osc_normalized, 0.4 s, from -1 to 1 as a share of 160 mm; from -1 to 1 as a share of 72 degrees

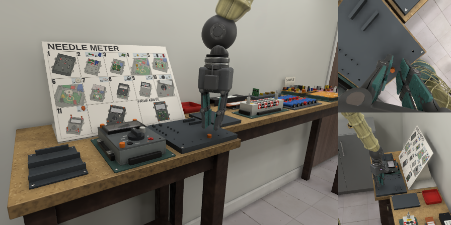R 539 -304 44, 0 0 -100, -98 -22 0, 19. Camera 268 216 219, 61 -75 -26, -77 -64 2

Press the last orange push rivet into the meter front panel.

[0.004, 0.000, -0.133, 0.000, 0.000, 0.000, 0.65]
